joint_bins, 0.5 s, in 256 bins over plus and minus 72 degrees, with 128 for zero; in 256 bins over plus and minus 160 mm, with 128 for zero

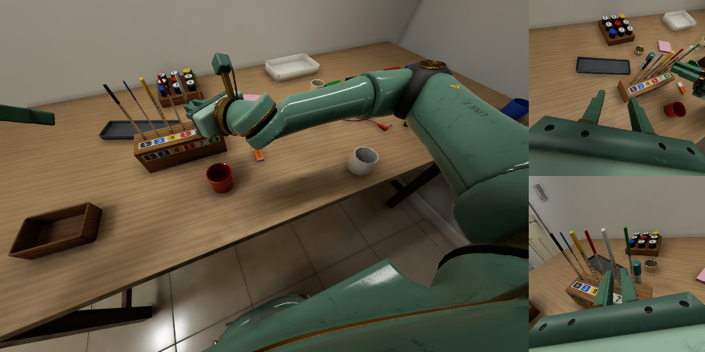R joints 101 35 -93 121 27 -67 102, 618 -10 943, 84 48 -26, 50 -87 1, 14. L joints 111 66 -71 118 109 -79 44, 578 233 1012, 58 -39 -72, -55 -83 0, 42. Torso joints 169. Base. Camera 215 -26 1188, 53 -21 -82, -37 -93 0

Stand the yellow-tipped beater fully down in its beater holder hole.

138 156 131 152 142 132 122 115 127 128 128 128 128 129 128 96 129 128 128 128
